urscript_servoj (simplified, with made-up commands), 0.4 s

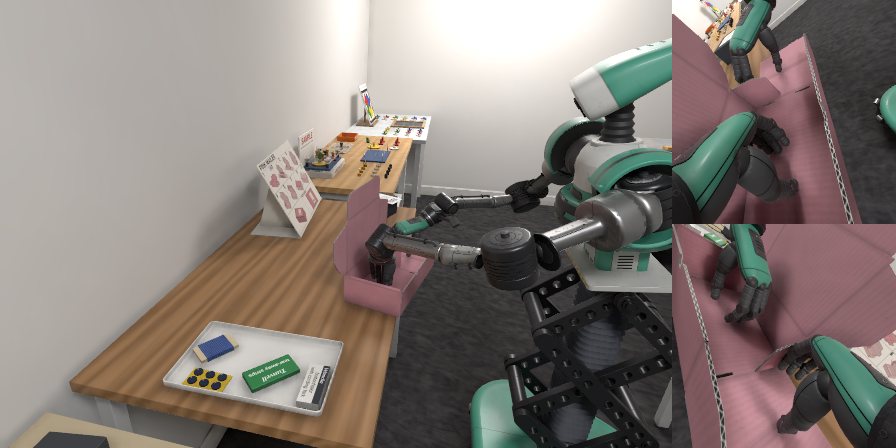R joints 25 41 -37 110 30 -44 17, 529 -111 812, 26 15 -95, 83 47 30, 58, tips -6 0 121, 21 73 125, 4 74 125, -12 73 122, -28 74 109. L joints 77 31 -87 70 109 -57 -58, 541 62 797, -5 1 -100, -8 100 1, 44, tips 9 -12 124, 21 -73 125, 4 -69 124, -12 -75 122, -28 -78 109. Torso joints 241. Base. Camera 446 1093 1437, 22 -89 -40, -97 -24 1
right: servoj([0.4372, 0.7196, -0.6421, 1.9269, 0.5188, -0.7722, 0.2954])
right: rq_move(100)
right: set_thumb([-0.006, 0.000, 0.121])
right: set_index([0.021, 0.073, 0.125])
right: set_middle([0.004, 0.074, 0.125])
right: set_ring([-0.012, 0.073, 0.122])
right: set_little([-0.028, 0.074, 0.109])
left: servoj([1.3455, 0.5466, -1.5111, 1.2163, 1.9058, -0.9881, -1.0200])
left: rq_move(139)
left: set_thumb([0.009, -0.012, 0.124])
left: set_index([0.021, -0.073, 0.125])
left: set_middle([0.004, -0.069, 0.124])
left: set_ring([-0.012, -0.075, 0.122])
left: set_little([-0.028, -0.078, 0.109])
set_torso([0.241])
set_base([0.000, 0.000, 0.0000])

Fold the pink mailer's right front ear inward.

right: servoj([0.4376, 0.5997, -0.6344, 1.9150, 0.3524, -0.8488, 0.4069])
right: rq_move(157)
right: set_thumb([0.015, 0.018, 0.124])
right: set_index([0.021, 0.075, 0.126])
right: set_middle([0.004, 0.077, 0.126])
right: set_ring([-0.012, 0.075, 0.122])
right: set_little([-0.027, 0.078, 0.109])
left: servoj([1.3212, 0.5171, -1.5173, 1.1718, 1.9161, -0.9934, -1.0469])
left: rq_move(136)
left: set_thumb([0.017, -0.025, 0.124])
left: set_index([0.021, -0.075, 0.125])
left: set_middle([0.004, -0.094, 0.129])
left: set_ring([-0.012, -0.075, 0.121])
set_base([0.000, 0.001, 0.0022])
